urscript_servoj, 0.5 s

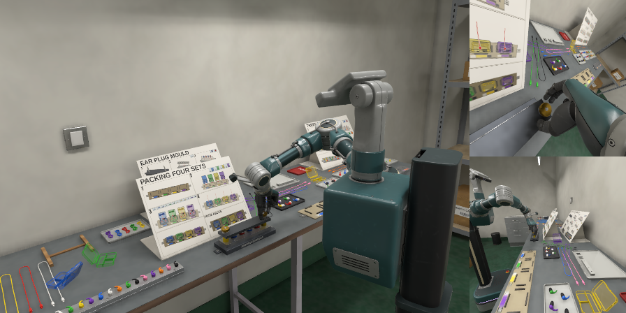R joints 110 44 -120 114 73 -99 142, 499 -223 81, 1 0 -100, 27 -96 0, 45, tips 15 17 124, 24 76 125, 6 77 126, -10 40 65, -21 39 58. Torso joints 604. Base. Camera -186 806 668, 60 -75 -27, -79 -61 -5
servoj([1.9202, 0.7627, -2.0916, 1.9816, 1.2801, -1.7305, 2.4736])
rq_move(136)
set_thumb([0.015, 0.017, 0.124])
set_index([0.024, 0.076, 0.125])
set_middle([0.006, 0.077, 0.126])
set_ring([-0.010, 0.040, 0.065])
set_little([-0.021, 0.039, 0.058])
set_torso([0.604])
set_base([0.000, 0.000, 0.0000])

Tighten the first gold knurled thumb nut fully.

servoj([2.0090, 0.7743, -2.0622, 2.0045, 1.3564, -1.7860, 2.4397])
rq_move(138)
set_index([0.024, 0.077, 0.126])
set_little([-0.021, 0.039, 0.060])
set_base([0.000, 0.000, -0.0003])
